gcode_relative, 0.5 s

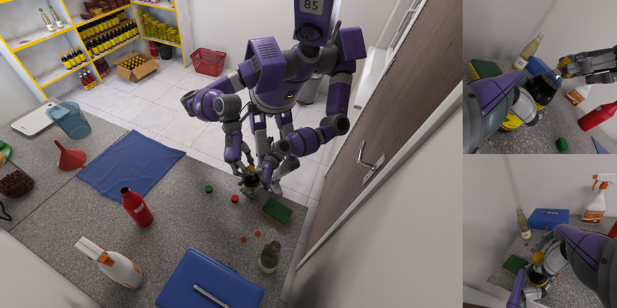R 445 -370 1042, 38 48 -79, 72 -69 -7, 17, tips 12 31 124, 27 63 126, 0 64 125, -10 43 56. L 445 -396 941, -3 -96 -27, -100 3 0, 9, tips 15 -32 121, 21 -61 122, 4 -51 121, -12 -59 118. Camera 841 -563 1632, -62 20 -76, 30 95 0

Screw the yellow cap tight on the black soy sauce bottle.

T1 G91 G1 X0.9 Y-1.2 Z-1.0 A-0.2 B-1.5 C18.4 S23.4
T1 M100 (thumb) -8.7 -34.9 12.7
T1 M100 (index) 6.5 22.1 6.5
T1 M100 (middle) -6.5 21.9 8.3
T2 G91 G1 X0.0 Y0.0 Z0.0 A0.0 B0.0 C0.0 S0.0
T2 M100 (middle) 0.5 -0.7 1.2
